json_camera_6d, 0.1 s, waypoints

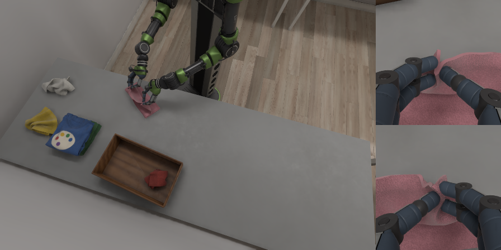R -357 -251 1119, -59 68 44, -64 -72 25, 0, tips 0 -7 145, 12 9 147, -12 9 146. L -264 -145 1080, -60 67 44, -64 -73 25, 1, tips 0 9 146, 12 -9 148, -12 -10 147. Base. Camera 1835, 1 -34 -94
{"right": {"position": [-0.357, -0.251, 1.119], "rotation": [-0.485, 0.137, -0.863, -0.643, -0.725, 0.246], "gripper": 0.000, "thumb": [0.000, -0.007, 0.145], "index": [0.012, 0.009, 0.147], "middle": [-0.012, 0.009, 0.146]}, "left": {"position": [-0.264, -0.145, 1.080], "rotation": [-0.489, 0.134, -0.862, -0.635, -0.732, 0.247], "gripper": 0.001, "thumb": [0.000, 0.009, 0.146], "index": [0.012, -0.009, 0.148], "middle": [-0.012, -0.010, 0.147]}, "base": [0.000, 0.000, 0.000]}

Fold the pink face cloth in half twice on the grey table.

{"right": {"position": [-0.353, -0.250, 1.130], "rotation": [-0.415, 0.036, -0.909, -0.633, -0.729, 0.260], "gripper": 0.000, "thumb": [0.000, 0.019, 0.129], "index": [0.012, -0.012, 0.137], "middle": [-0.012, -0.010, 0.137]}, "left": {"position": [-0.261, -0.143, 1.092], "rotation": [-0.417, 0.035, -0.908, -0.628, -0.734, 0.260], "gripper": 0.000, "thumb": [0.000, -0.018, 0.129], "index": [0.012, 0.015, 0.136], "middle": [-0.012, 0.013, 0.136]}, "base": [0.000, 0.000, 0.000]}
